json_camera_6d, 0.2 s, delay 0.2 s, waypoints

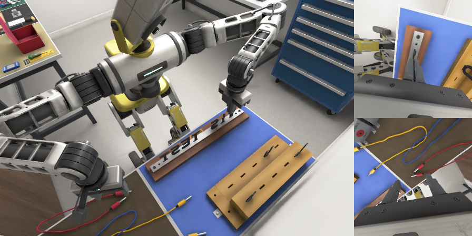R -182 211 562, 7 60 79, -99 15 -3, 66. L 210 -32 787, 7 60 80, 58 63 -53, 2. Base. Camera 1439, -7 -60 -79
{"right": {"position": [-0.182, 0.211, 0.562], "rotation": [0.141, 0.782, -0.608, -0.988, 0.153, -0.032], "gripper": 0.066}, "left": {"position": [0.210, -0.032, 0.787], "rotation": [0.813, -0.499, 0.300, 0.577, 0.625, -0.526], "gripper": 0.002}, "base": [0.000, 0.000, 0.000]}

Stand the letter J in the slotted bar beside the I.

{"right": {"position": [-0.182, 0.211, 0.563], "rotation": [0.140, 0.783, -0.606, -0.988, 0.152, -0.032], "gripper": 0.066}, "left": {"position": [0.213, -0.027, 0.793], "rotation": [0.813, -0.499, 0.300, 0.577, 0.625, -0.526], "gripper": 0.000}, "base": [0.000, 0.000, 0.000]}
